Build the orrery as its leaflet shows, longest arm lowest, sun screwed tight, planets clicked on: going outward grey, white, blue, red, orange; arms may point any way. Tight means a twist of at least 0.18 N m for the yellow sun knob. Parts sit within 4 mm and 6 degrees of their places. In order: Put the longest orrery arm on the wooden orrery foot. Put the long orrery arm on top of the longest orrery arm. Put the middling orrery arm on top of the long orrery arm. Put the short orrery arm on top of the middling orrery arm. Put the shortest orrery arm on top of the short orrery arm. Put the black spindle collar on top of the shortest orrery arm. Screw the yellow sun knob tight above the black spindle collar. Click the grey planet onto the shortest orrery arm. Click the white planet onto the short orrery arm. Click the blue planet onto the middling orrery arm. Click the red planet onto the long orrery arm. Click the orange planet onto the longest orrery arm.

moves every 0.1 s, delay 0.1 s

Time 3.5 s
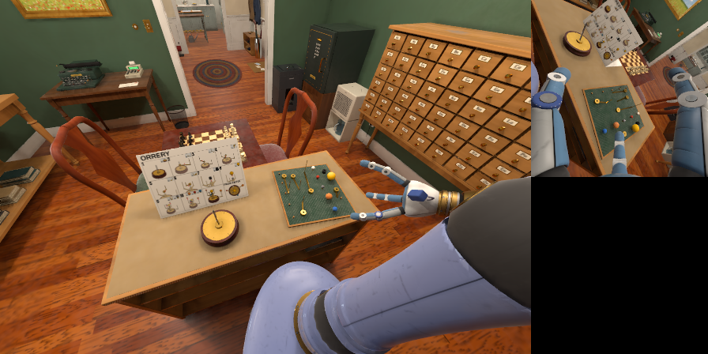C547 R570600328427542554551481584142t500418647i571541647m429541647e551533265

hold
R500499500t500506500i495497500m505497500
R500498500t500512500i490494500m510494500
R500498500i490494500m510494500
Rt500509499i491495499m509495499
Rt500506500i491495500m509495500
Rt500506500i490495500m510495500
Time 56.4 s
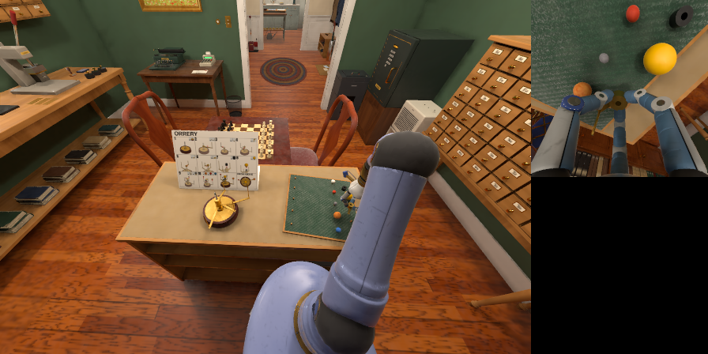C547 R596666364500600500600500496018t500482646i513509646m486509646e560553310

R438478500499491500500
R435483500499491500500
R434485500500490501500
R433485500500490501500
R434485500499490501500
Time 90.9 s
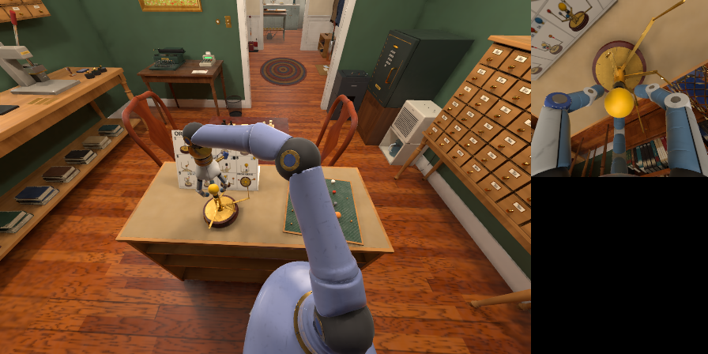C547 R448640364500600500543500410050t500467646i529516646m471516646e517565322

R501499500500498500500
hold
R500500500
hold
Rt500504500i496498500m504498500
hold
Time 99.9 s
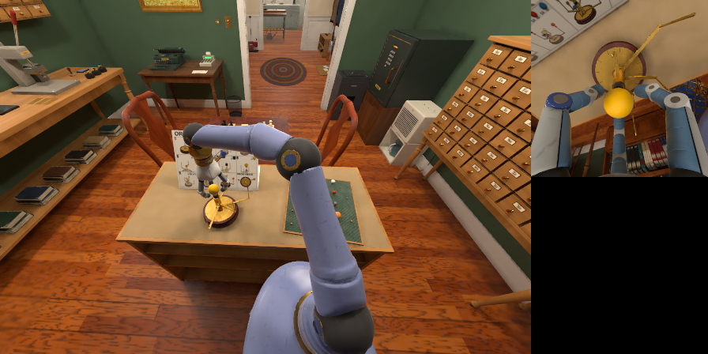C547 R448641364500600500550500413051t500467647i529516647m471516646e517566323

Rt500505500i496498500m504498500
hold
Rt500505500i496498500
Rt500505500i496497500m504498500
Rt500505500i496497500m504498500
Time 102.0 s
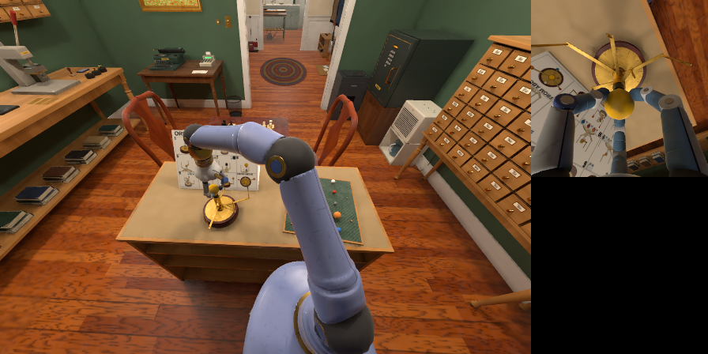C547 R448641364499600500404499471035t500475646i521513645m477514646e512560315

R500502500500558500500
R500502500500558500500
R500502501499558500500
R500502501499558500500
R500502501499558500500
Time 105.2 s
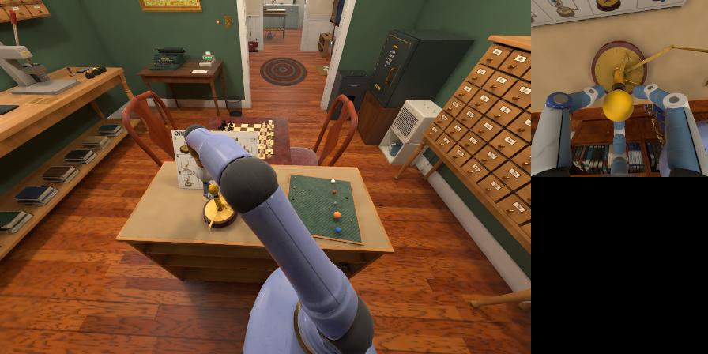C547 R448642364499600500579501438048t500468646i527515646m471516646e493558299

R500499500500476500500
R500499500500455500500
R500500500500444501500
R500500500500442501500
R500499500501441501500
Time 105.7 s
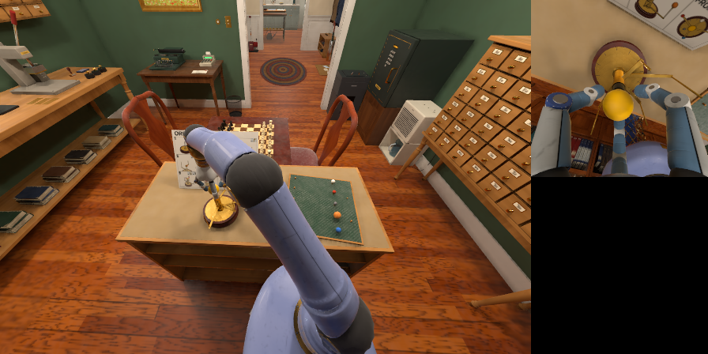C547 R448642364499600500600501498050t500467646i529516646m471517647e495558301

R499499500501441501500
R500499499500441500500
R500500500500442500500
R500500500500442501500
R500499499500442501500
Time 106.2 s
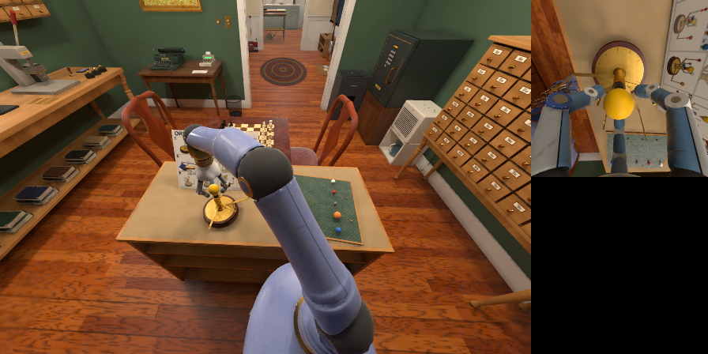C547 R447642364500600500551500586050t500467646i529516646m471517647e500558305

R500499499501441501500
R500499499501441500500e511501510
R500500500500442500500
R500500500500442500500
R500499499500441501500
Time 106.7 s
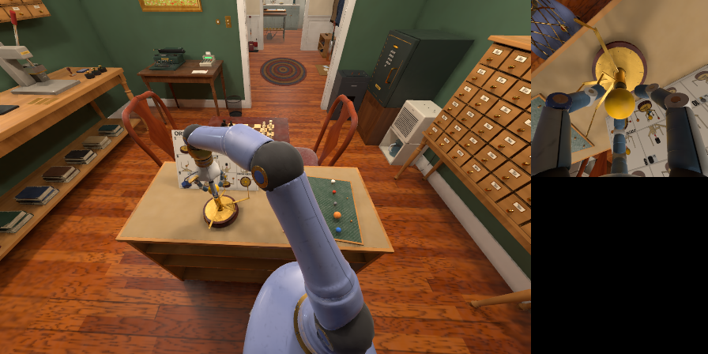C547 R447642364500600500459500591050t500467646i529516646m471517647e505558309

R500499499500441500500
R500500500500442500500
R500500500500442500500
R501499500501442501500
R501499500501442501500
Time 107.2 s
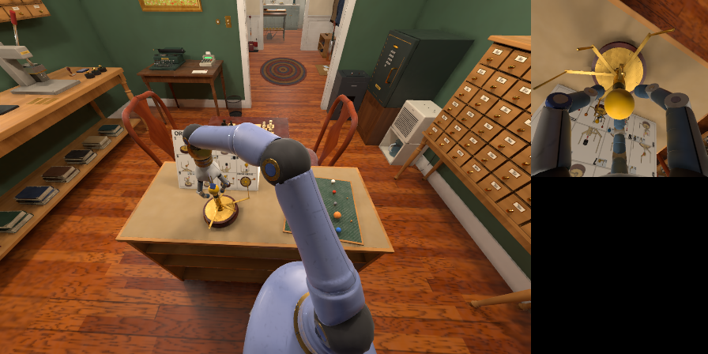C547 R447641364500600500400500498050t500467646i529516646m471517647e509560314

R501500500500442500500
R500500500500441500500
R500499500501441500500
R501499500501442500500
R500500500500442500500
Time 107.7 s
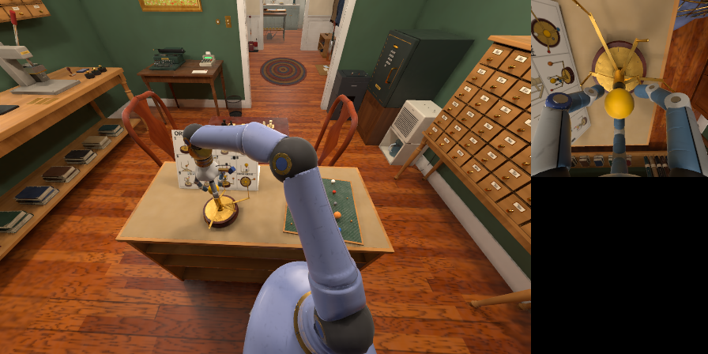C547 R448641364499600500453500412050t500467646i529516646m471517647e514562318

R500500501500442500500
R500499500500441501500
R500499500501445501500
R500500500501465500500
R500500500500487500500
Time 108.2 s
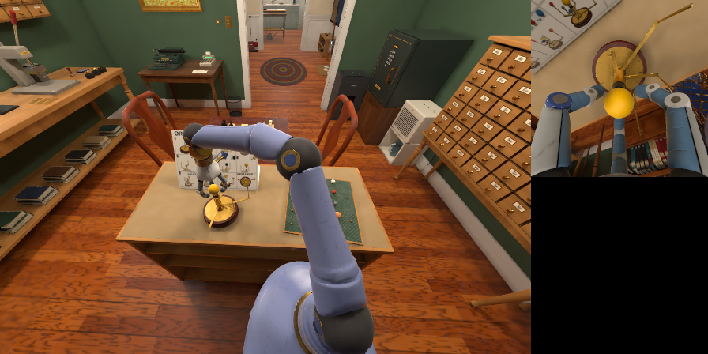C547 R448641364499600500549500413050t500467646i529516646m471517647e517565322

hold
hold
Rt500502500i498499500m502499500
Rt500504500i496498500m504498500
Rt500504500m504498500
Rt500504500i496498500m504498500
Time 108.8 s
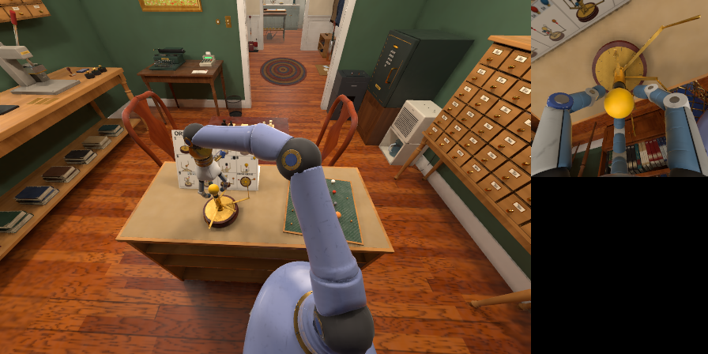C547 R448641364499600500553500415046t500470646i526515646m473515647e518566323

Rt500504500i496498500m504498500
Rt500504500m504498500
Rt500504500i496498500m504498500
Rt500501500i500500501m501500500
Rt500509497i489494496m512493495
Rt500517492i479488488m522487488
R500500500500504500500t500524488i471483481m530483481
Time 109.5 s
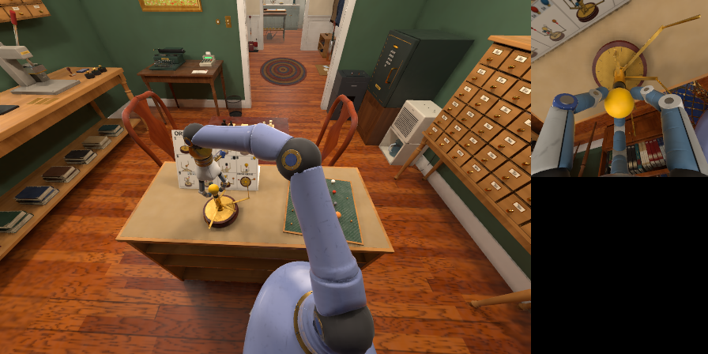C547 R448641364499600500553500415036t500474647i522513647m477513647e518566323

R501501500500523500500i473484483m528483483
R501501499500544500500t500516493i480488489m521487489
R501501499500556499500
R501501499499559499500t500518492i477487487m523486487
R500501499499559500500t500521490i475486485m526484485
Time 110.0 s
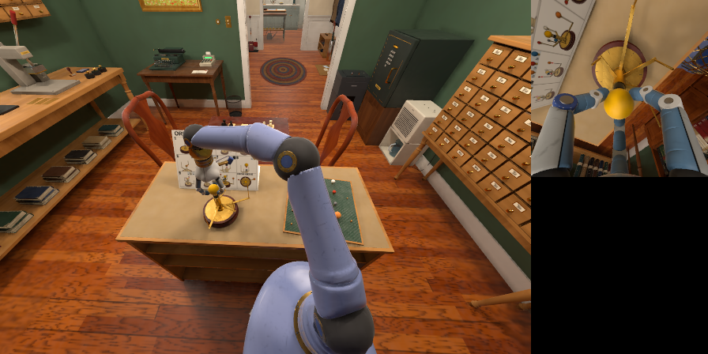C547 R448642364499600500492500400034t500475646i521512646m478513646e516564320

R500501499499558500500t500522490i474485484m528484484e494495494
R500501500500558499500
R500501500499558499500
R500501499499559500500
R501501500499559500500
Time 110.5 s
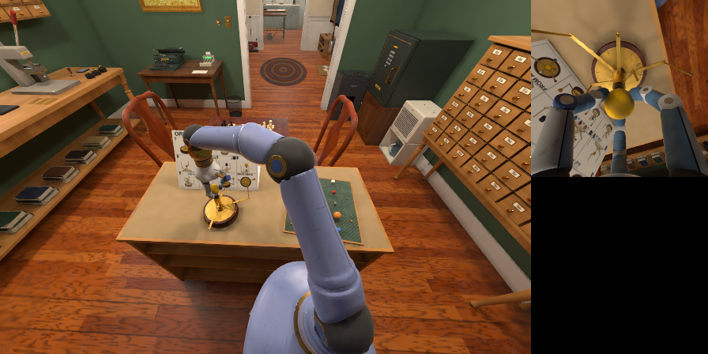C547 R447642364500600500414500449033t500475646i521512645m478513646e512561316

R500501500499558500500
R500501500499558499500
R500501500499559499500i473485484m526482484
R500501500500559500500
R500501500500558500500
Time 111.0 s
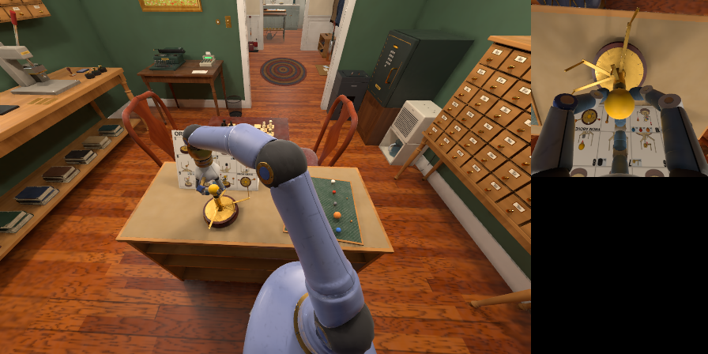C547 R447642364500600500419500559033t500475646i522511646m479514646e507559312

R500501500499558500500
R500501500499559500500i472486483
R500501500500555500500
R500501500500536500500
Ri470488483m523480485
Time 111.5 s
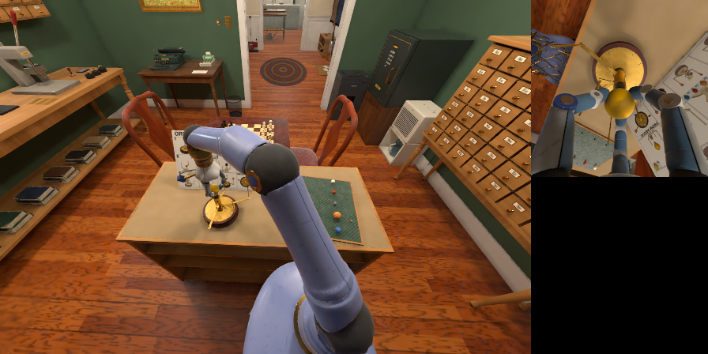C547 R447642364499600500505500600033t500475646i522511646m480514645e503558307

hold
hold
Rt500511496i484494494m512489494
Rt500499500i500499500m501500500
Ri501500500m500501500
Rt500499500i501501500m499501500
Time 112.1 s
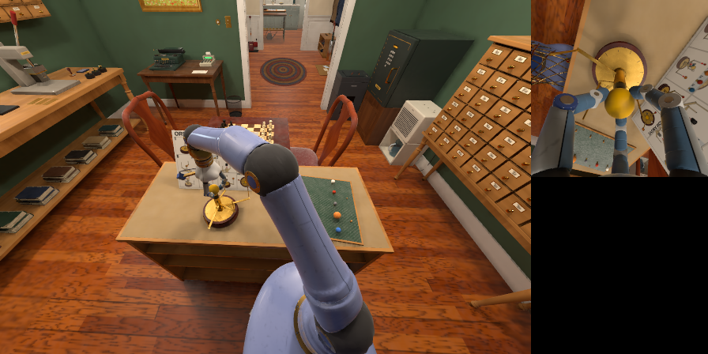C547 R447642364499600500510500599035t500474646i524511646m480515646e502558307

Rt500499500i501501500m498500500
Rt500498500i502502500m498501500
Rt500493500i505504500m493502500
Ri504505500m493502500
hold
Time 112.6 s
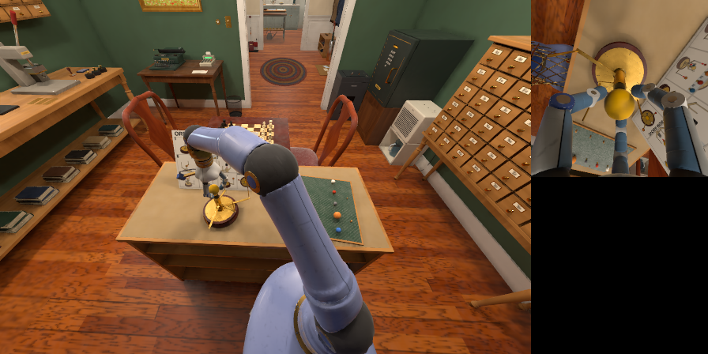C547 R447642364499600500511500599042t500471646i526512646m477517646e502558307

Ri502503500m497500500
hold
R500498500m499499501
R500492500
R501483500
R501477500
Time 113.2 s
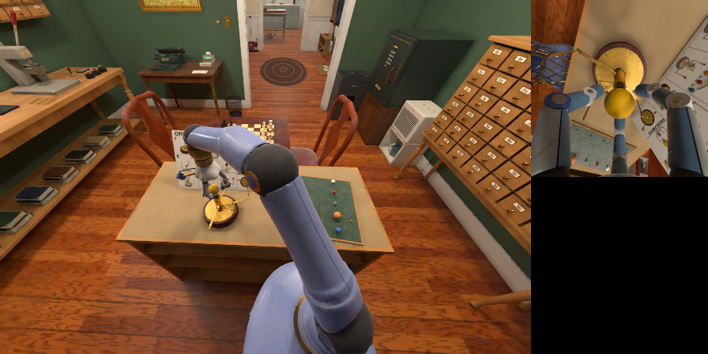C547 R447641364499600500510500599053t500466646i530517646m470517647e503557307

R500476500
R500481500
R500490500
hold
hold
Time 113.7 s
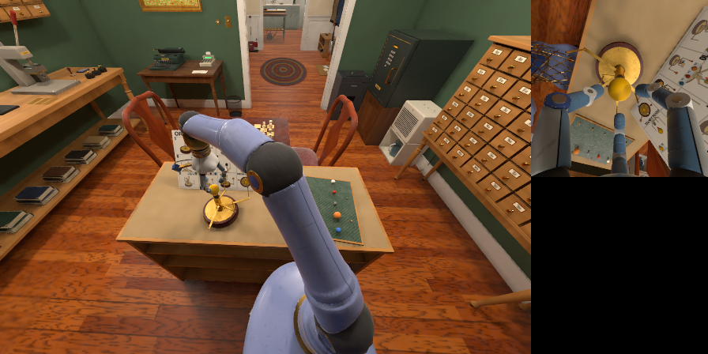C547 R447631364499600500510500599053t500466646i530517646m470517647e504556305

R502490500t500502501i498499501m503498500
R506480501501499500500t500507501i493496501m508496500
R517478503502496500500t500511500i490495500m511494500
R530485505503493500500t500504499i497499499m502499499
R545498507505489499500t500508497i490495496m510494496
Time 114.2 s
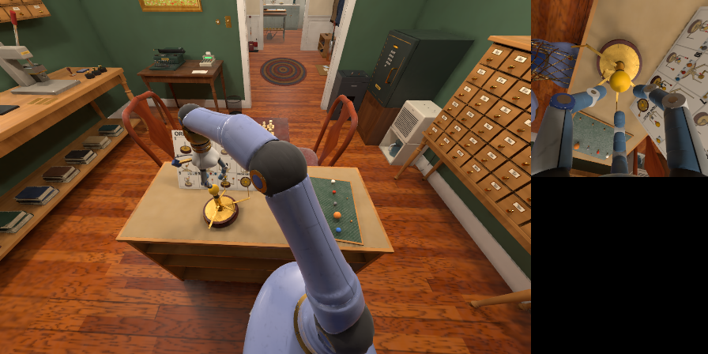C547 R450625365499600502508499600041t500472647i525514647m476514647e506553304

R556511508507486499500t500502500i498499500m502498500
R562518508507485499500t500503501i497498501m503498501
R564520509507484498500t500501502i499499502
R565520509508484498500t500507498i490494496m510495496
R564520509508485497500t500501500i499499500m501500500
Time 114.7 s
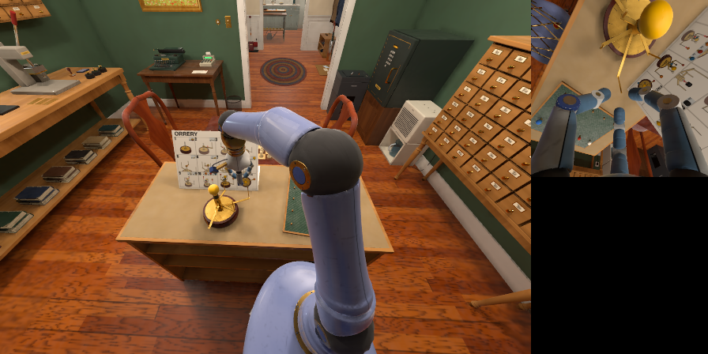C547 R479630369499599513484487598029t500477647i520512647m481511647e522543296

R565520507508485497500m499501500
R564520505508484496500i504502502
R565520502508484496500
R564520499508485496500
R564521496508485495500
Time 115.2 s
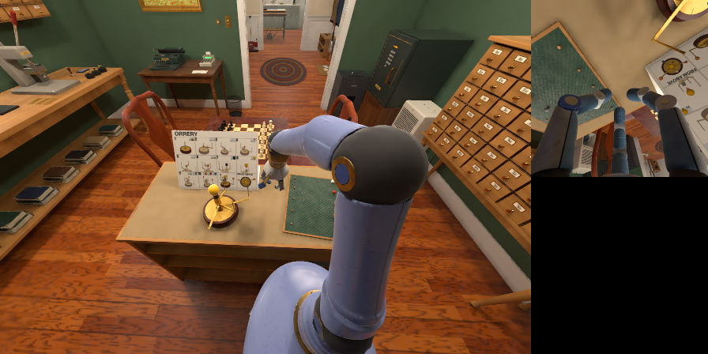C547 R513641373498596527456475586026t500479647i518510646m482511646e534538289

R564520493508485494500
R564520489508485494500
R564520487508485494500
R563520487507486493500
R562519487507486493500
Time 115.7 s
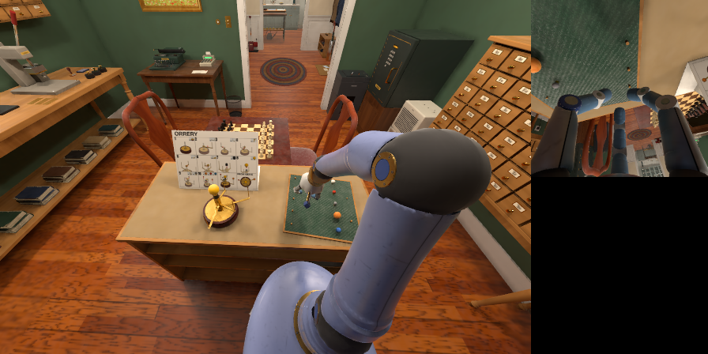C547 R546652370497592540432469567027t500479647i518510646m482511646e546537286

R562520487507486493500
R562519487508487493500
R553518491507489494500
R542517495506491495500
R526519501504494496500
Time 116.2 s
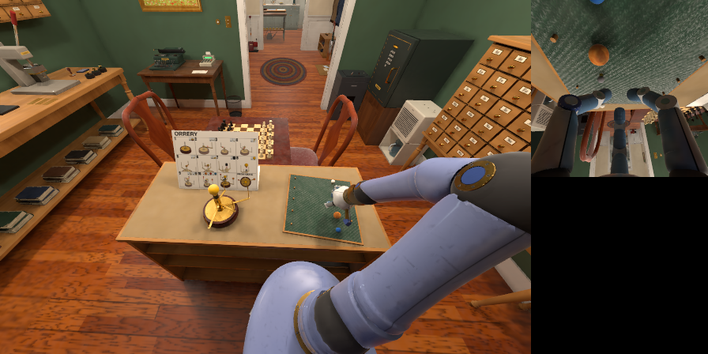C547 R577662364497586550415471545027t500479647i518510646m482511646e574543282

R513519506
R504513506
hold
hold
hold
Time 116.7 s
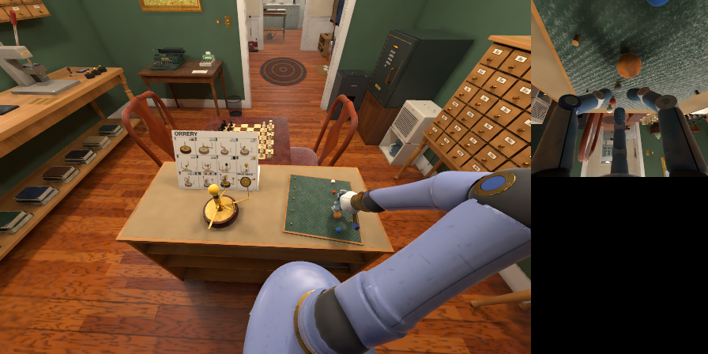C547 R585669365497585553412473539027t500479647i518510646m482511646e584550284

hold
hold
R500500500
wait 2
R501505505
R501512510
R500518514500500499500
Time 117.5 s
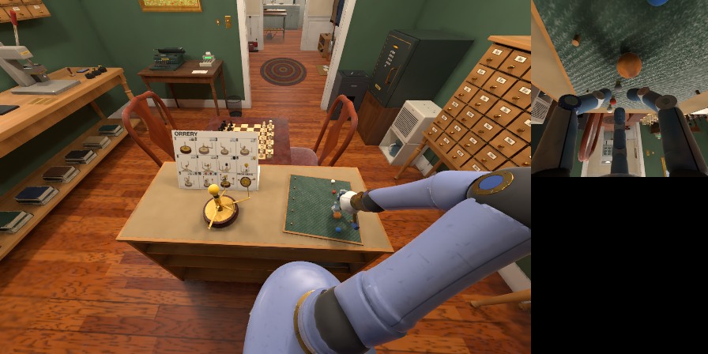C547 R585670366498585553412473539027t500479647i518510646m482511646e584550285

R500519514
R500516512
R500512508
R499506504
hold
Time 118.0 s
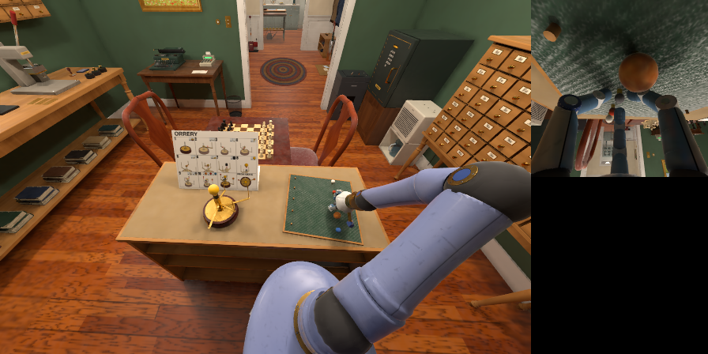C547 R585679372498585553412473539027t500479647i518510646m482511646e587557294

hold
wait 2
Rt500505500i496498500m503498500
hold
Rt500505500i496498500m504498500
Rt500505500i496498500m504498500
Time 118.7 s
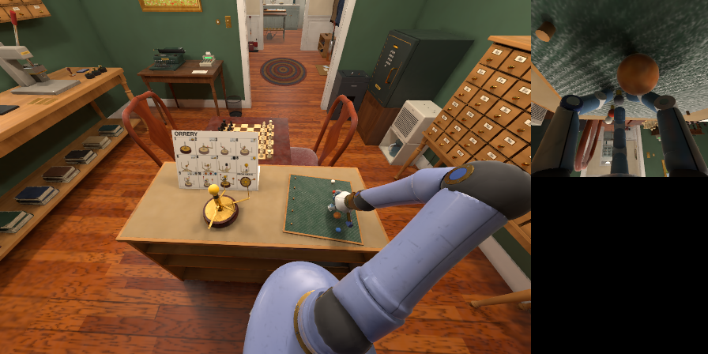C547 R585679373498585553412474539022t500482647i516509647m483510646e587557295

Rt500505500i496498500m504498500
Rt500505500i496498500m504498500
Rt500501500i495497500m504497500
Rt500502499i498499499m501499499
Rt500507496i491494494m508495495
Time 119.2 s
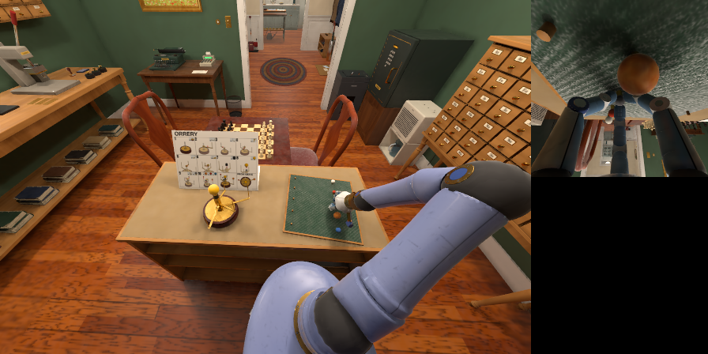C547 R585679373498585553412474539013t500487647i512508647m487508647e587557295

Rt500514492i484491489m516491490
Rt500517490i480488486m520489487
Rt500516491i481489487
R500495500
R500486500t500515492
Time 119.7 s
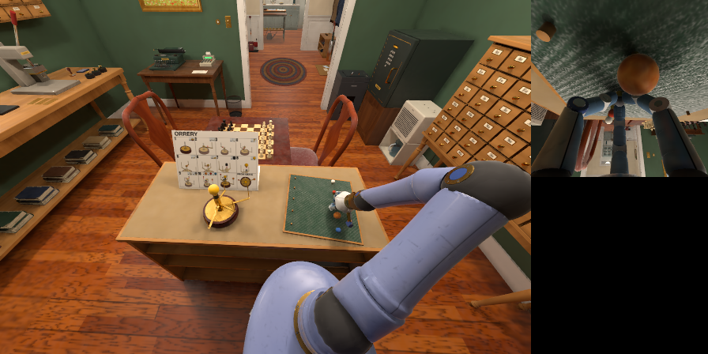C547 R585679373498585553412474539009t500488646i511507646m489507646e587557295

R497473500500499500500i482488488
R493460499499498500500
R482458497498495500500
R468464495498491499500
R455474494497488499500
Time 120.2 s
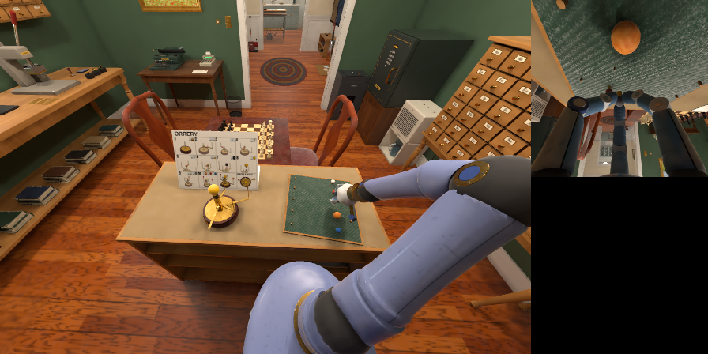C547 R583666372497585553411474538009t500488646i511507646m489507646e578547287

R445481493496485499500
R440486492496484499500
R439487492496483499500
R438487492497483500500
R439486492497483500500
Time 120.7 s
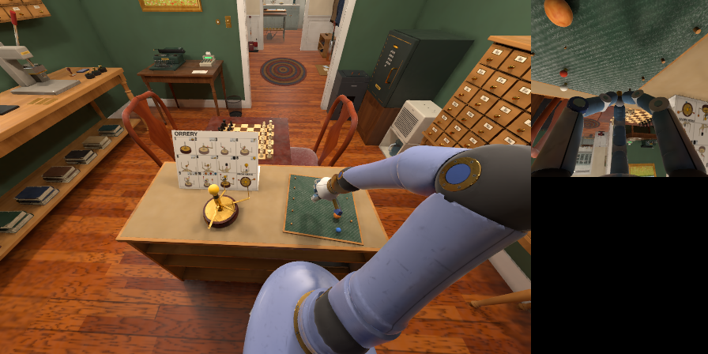C547 R553653368487588545403478515009t500488646i511507646m489507646e563539283

R439487492498483500500
R438487492498482501500
R438487492498482502500
R439486492499482502500
R439486492500483502500
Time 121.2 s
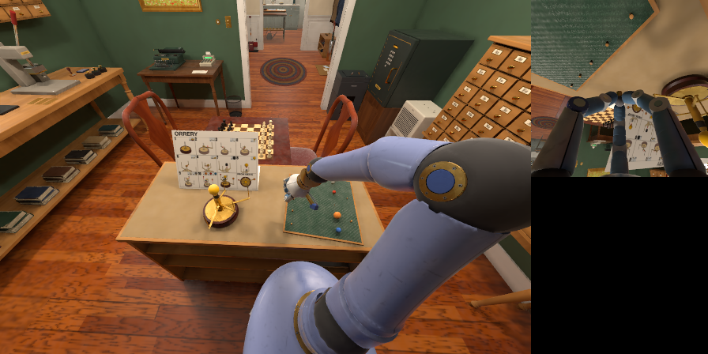C547 R521646364475590536403479486009t500488646i511507646m489507646e554537281

R438487492500483502500e490501508
R438486493500483503500e491503511
R438486493501482503500
R439486493501483503500
R439486492501483504500
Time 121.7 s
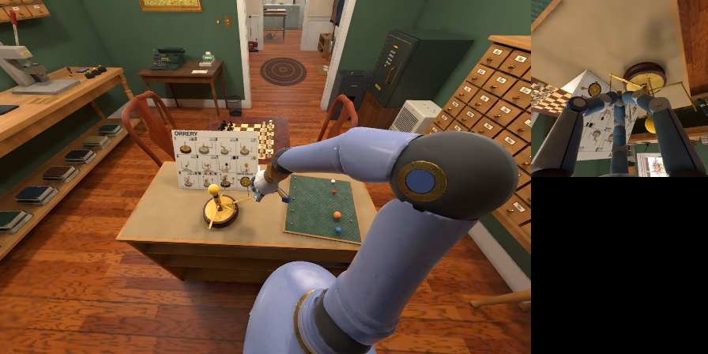C547 R488638359463589527413476457009t500488646i511507646m489507646e548537285

R440487493502484504500
R443487493503485504500
R451491494502487504500
R462496495502489504500
R475504497502493503500
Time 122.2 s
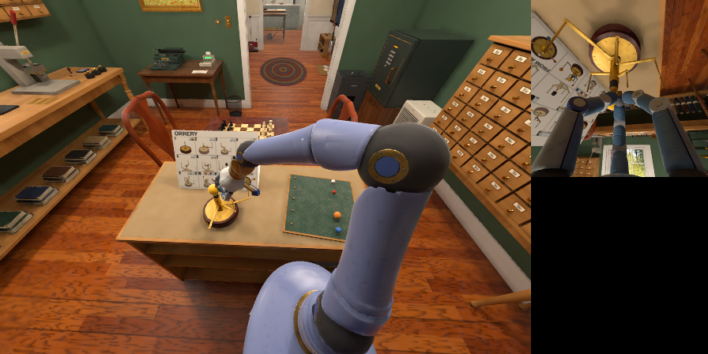C547 R459632355453586518429474435009t500488646i511507646m489507646e543541296

R486512499501496502500
R494514499
R499508500
hold
hold
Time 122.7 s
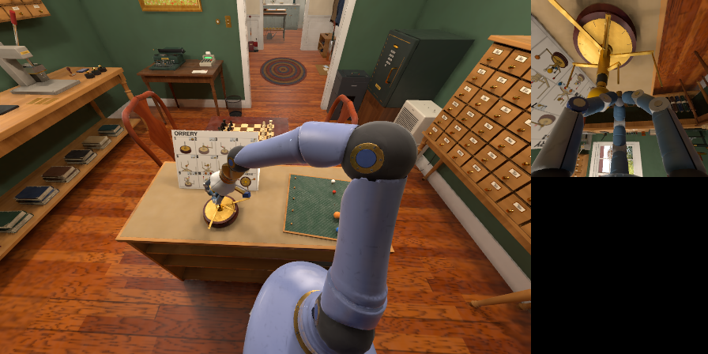C547 R451636354449585515434473429009t500488646i511507646m489507646e541544302

hold
hold
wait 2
R500502502498500503500
R500505503497500505500
R501508503497500505500
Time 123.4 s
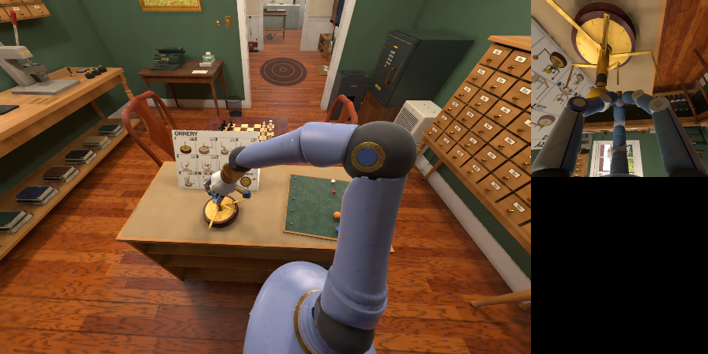C547 R451637354448584515435472430009t500488646i511507646m489507646e542545303

R500509500i482487488
R500508500
R500507500
hold
hold
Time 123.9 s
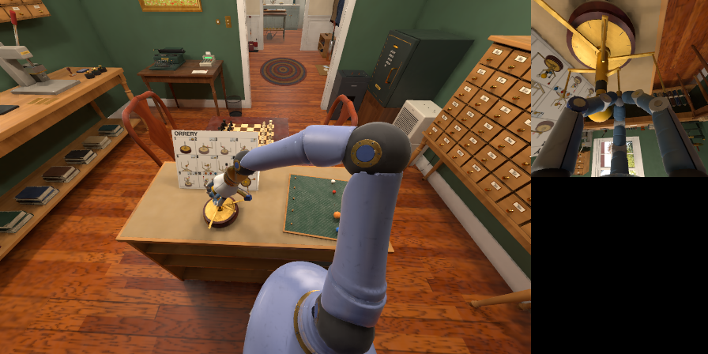C547 R451641355444582512436467431009t500488646i511506646m489507646e544548307

hold
R500502500
R500505500
hold
hold
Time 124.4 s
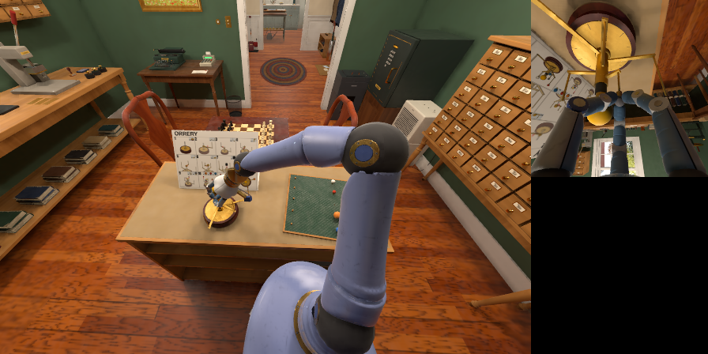C547 R451642355444582512436467431009t500488646i511506646m489507645e544548308

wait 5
R500500500
R500499500
hold
hold
R500499500
hold
hold
hold
hold
Rt500508496i490493494m509495495
Rt500501500i499500500m501500500
Rt500499500i501500500m499500500
Rt500499500i501501500m499501500
Rt500498499i501501499m498501499
Rt500498499i502501499
Rt500496500i503502500m497502500
R500500500t500497500m499501500
Rm498501500
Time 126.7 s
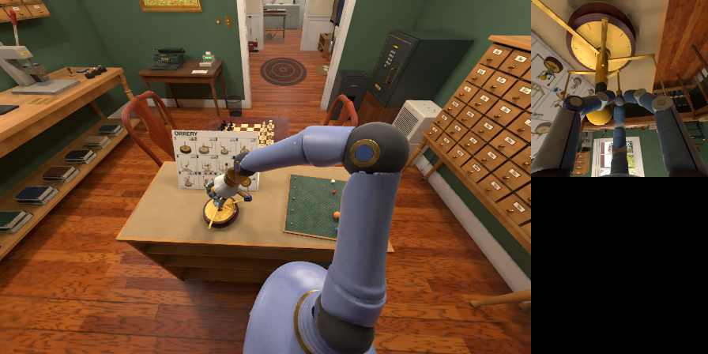C547 R451642355444582512436467431017t500484646i514508646m486508645e544548308

Rt500499500m499501501
R500500500m498501501
hold
R500494500t500499500
R501484500
R505474501500501500500i501501500
R512467504499503499500
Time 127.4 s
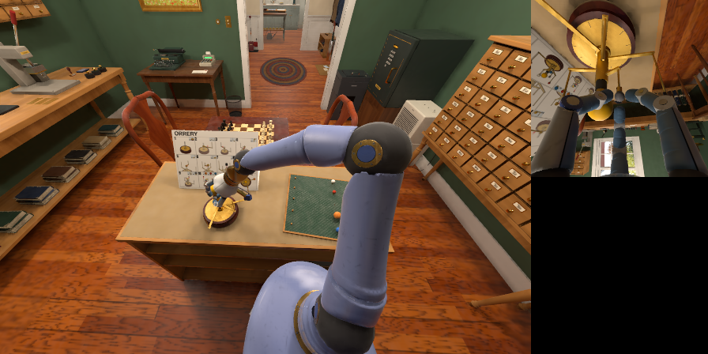C547 R451639355444582512436467431022t500481646i516509646m484510646e544547306

R524471507498506498500
R537485511497508497500
R548501515497511496500
R556511518497513496500
R560515518496514496500
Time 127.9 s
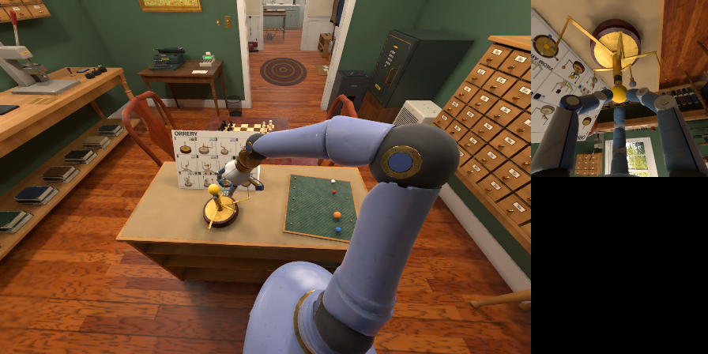C547 R466629360449585516427468440023t500481646i517510646m483510646e550542296

R562516518496515496500
R562516519497515496500
R562516519498515496500
R562516519499516496500
R561516519499516496500
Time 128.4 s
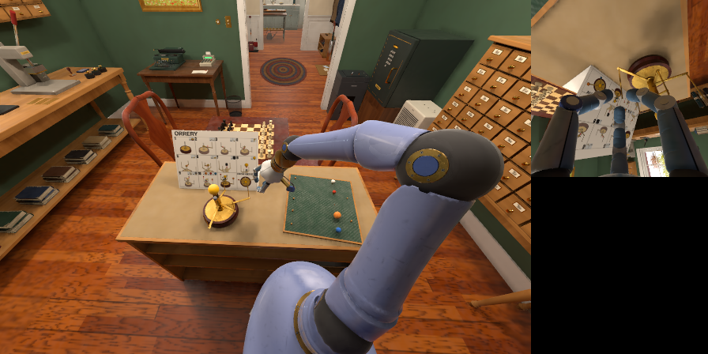C547 R498637370460588523412470463023t500481646i517510646m483510646e558542292

R561515518499515496500
R561515519499515496500
R561515519500516497500
R561516519500516497500
R562516519501516497500
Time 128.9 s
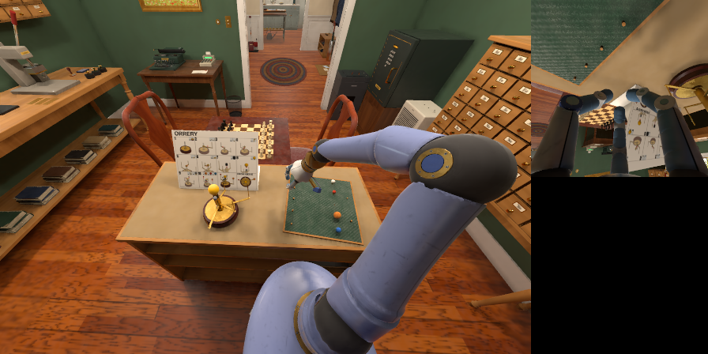C547 R528645379471591530404474487023t500481646i517510646m483510646e564544293

R561515519501516498500
R561515519502516498500
R561515519502516498500
R560516520503516498500
R560516519503516499500
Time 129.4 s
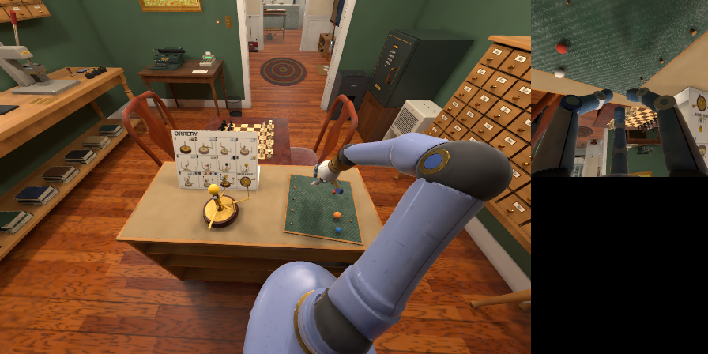C547 R564654389485591539404477516023t500481646i517510646m483510646e573550298

R555516518503514499500
R546516517503512499500
R531517516503508499500
R516518514502505499500
R505515510
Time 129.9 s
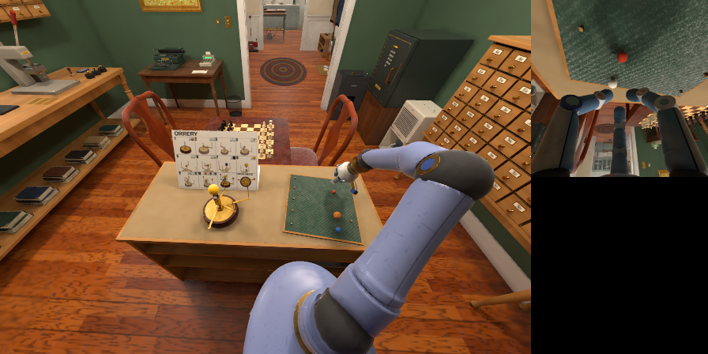C547 R590663398495589545410476536023t500481646i517510646m483510646e581559304

R500508505
hold
hold
hold
hold
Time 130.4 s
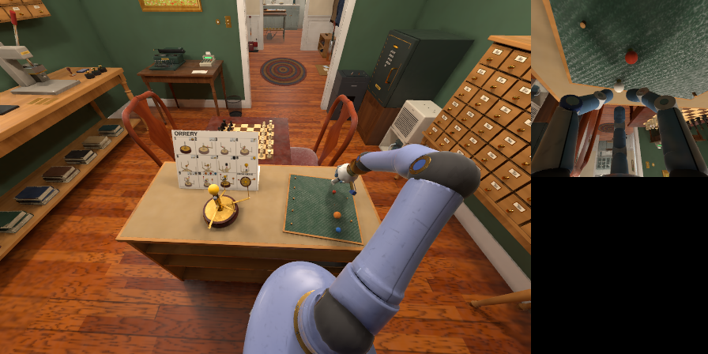C547 R592667401496589545410477538023t500481646i517510646m483510646e582562308

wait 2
R499506504t500495500i504502500m496502500
R499514509
R499520512
R499521512
R499518510
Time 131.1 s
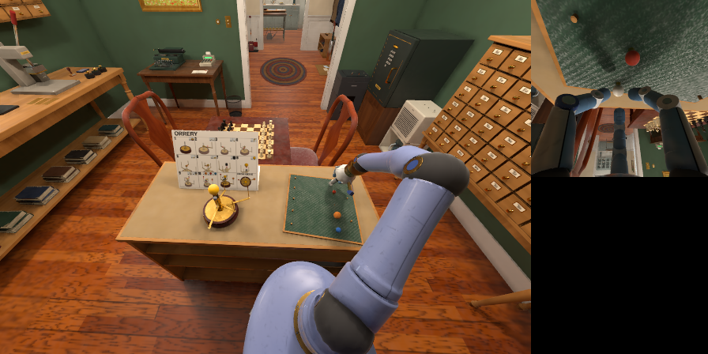C547 R591673404496589545410477538031t500476646i520512646m480511646e582566311

R500513507
R500507503500500500500
hold
hold
hold
